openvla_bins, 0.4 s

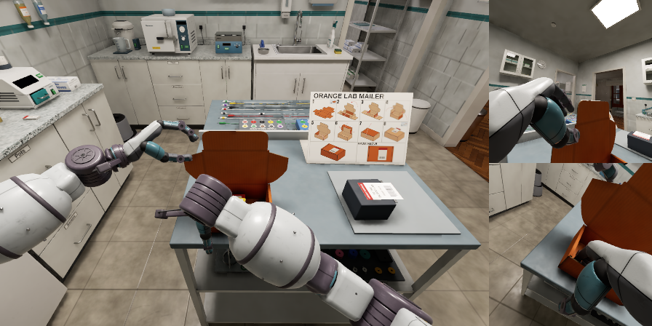R -99 213 662, 0 87 49, 0 -49 87, 70, tips 21 12 153, 30 102 154, 6 103 155. L -165 -48 661, 86 26 43, -20 96 -17, 40, tips 21 -28 153, 30 -88 154, 6 -88 155. Base. Head 0 38. Camera 1456, 0 -79 -62

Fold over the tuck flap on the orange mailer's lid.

128 131 131 128 128 128 152 128 128 128 128 129 128 127 129 128 131 127 129 128 128 128 85 128 128 128 128 128 128 128 128 128 128 128 128 128 128
